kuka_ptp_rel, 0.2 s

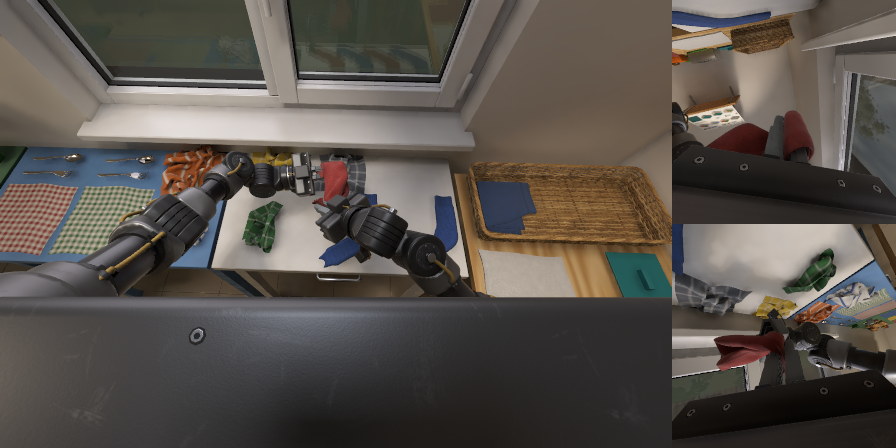R joints 7 11 -44 122 -17 -65 27, 430 35 1040, 59 55 -60, -68 73 0, 5. L joints 40 11 -44 41 -58 44 -24, 563 -7 1004, 12 -99 7, 90 14 41, 4. Torso joints 930. Base. Head 0 64. Camera 112 0 1604, 43 0 -90, 0 -100 0

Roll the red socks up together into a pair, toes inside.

R: PTP_REL {A1 -0.17, A2 0.22, A3 -0.04, A4 -0.45, A5 0.53, A6 0.69, A7 -0.50}
R: GRIP(4.8)
L: PTP_REL {A1 0.15, A2 -0.80, A3 1.38, A4 -1.92, A5 -1.98, A6 -0.09, A7 5.12}
L: GRIP(5.1)
